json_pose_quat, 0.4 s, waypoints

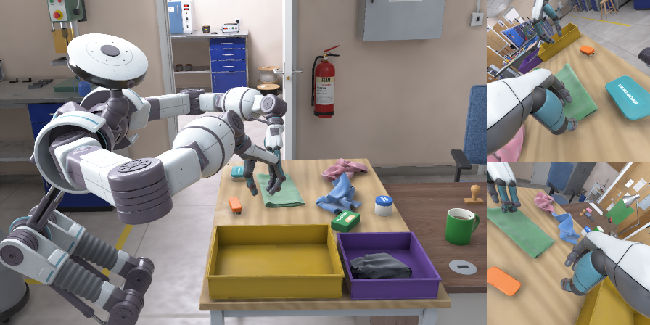R 637 -124 125, 0 0 -100, 95 32 0, 31, tips 22 33 153, 30 84 154, 6 83 154. L 683 234 45, 1 -5 -100, -7 100 -5, 41, tips 21 -27 153, 30 -88 155, 6 -88 154. Base. Camera 621 -1490 757, -3 93 -37, 100 2 -3
{"right": {"position": [0.637, -0.124, 0.125], "rotation": [0.001, -0.583, -0.813, 0.001], "gripper": 0.031, "thumb": [0.022, 0.033, 0.153], "index": [0.030, 0.084, 0.154], "middle": [0.006, 0.083, 0.154]}, "left": {"position": [0.683, 0.234, 0.045], "rotation": [0.003, -0.033, 0.999, -0.027], "gripper": 0.041, "thumb": [0.021, -0.027, 0.153], "index": [0.030, -0.088, 0.155], "middle": [0.006, -0.088, 0.154]}, "base": [0.000, 0.000, 0.000]}

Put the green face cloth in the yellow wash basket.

{"right": {"rotation": [0.001, -0.581, -0.814, 0.001], "thumb": [0.021, 0.032, 0.153], "middle": [0.006, 0.084, 0.155]}, "left": {"rotation": [0.002, -0.033, 0.999, -0.027], "index": [0.030, -0.089, 0.155], "middle": [0.006, -0.089, 0.155]}, "base": [0.000, 0.000, 0.001]}
